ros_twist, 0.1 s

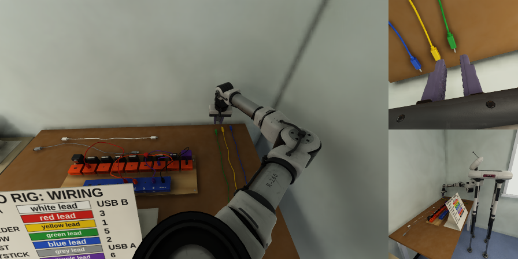R 855 -160 905, 18 -1 -98, 6 100 0, 21. Base. Camera 250 -3 1479, 69 -3 -72, -4 -100 0

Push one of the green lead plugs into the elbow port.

twist: {linear: {x: -0.006, y: -0.016, z: -0.090}, angular: {x: 0.01, y: -0.29, z: 0.08}}
gripper: {position: 0.021}
cmd_vel: {linear: {x: 0.000, y: 0.000}, angular: {z: 0.00}}
